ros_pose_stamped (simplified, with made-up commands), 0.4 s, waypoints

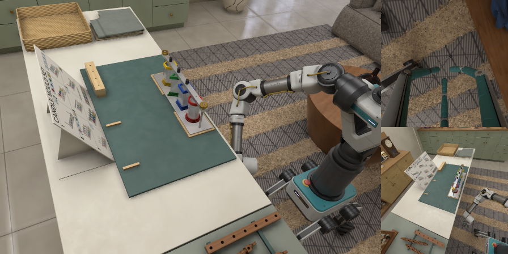R 409 -192 260, -2 0 -100, 51 -86 -1, 30, tips 0 -21 200, 19 11 199, -18 10 199. Base. Camera 1132 362 1664, -37 -58 -73, -89 44 10
pose: {position: {x: 0.4095, y: -0.1925, z: 0.2600}, orientation: {x: -0.964, y: -0.267, z: 0.009, w: 0.002}}
gripper: {position: 0.0296}
thumb: {thumb_x: 0.0000, thumb_y: -0.0212, thumb_z: 0.1995}
index: {index_x: 0.0187, index_y: 0.0109, index_z: 0.1992}
middle: {middle_x: -0.0179, middle_y: 0.0104, middle_z: 0.1993}
base: {forward: 0.0000, left: 0.0000, turn_left: 0.000}

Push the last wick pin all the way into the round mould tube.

pose: {position: {x: 0.4181, y: -0.1926, z: 0.1838}, orientation: {x: -0.964, y: -0.267, z: 0.001, w: 0.001}}
gripper: {position: 0.0301}
thumb: {thumb_x: 0.0000, thumb_y: -0.0214, thumb_z: 0.1996}
index: {index_x: 0.0189, index_y: 0.0111, index_z: 0.1993}
middle: {middle_x: -0.0182, middle_y: 0.0105, middle_z: 0.1994}
base: {forward: 0.0000, left: 0.0001, turn_left: 0.000}
